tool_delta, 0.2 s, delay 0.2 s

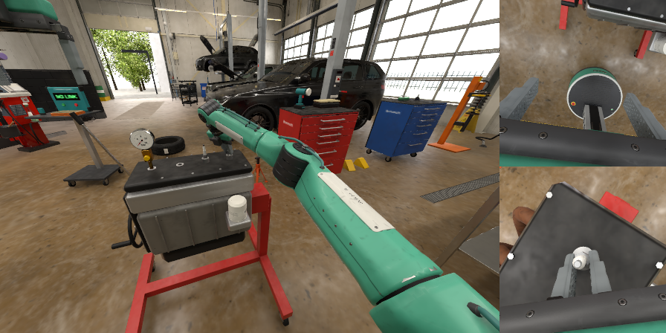R -97 298 710, 22 90 38, 87 -1 -48, 17. L -401 2 363, 0 100 0, 95 0 32, 110. Camera 338, 0 47 88, 100 0 0

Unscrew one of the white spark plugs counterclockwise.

R501503498529500443483 L500501500500500500500
